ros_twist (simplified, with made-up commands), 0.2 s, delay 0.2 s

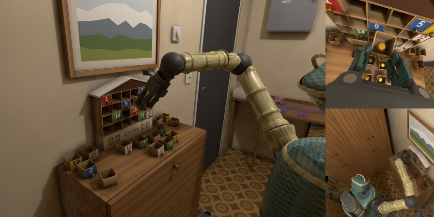R 709 -136 214, 57 -24 -78, -40 -92 0, 49. Camera 368 634 468, 30 -90 -32, -94 -33 3

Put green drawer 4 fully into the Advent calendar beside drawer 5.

twist: {linear: {x: 0.035, y: -0.047, z: 0.023}, angular: {x: -0.01, y: -0.02, z: -0.02}}
gripper: {position: 0.037}
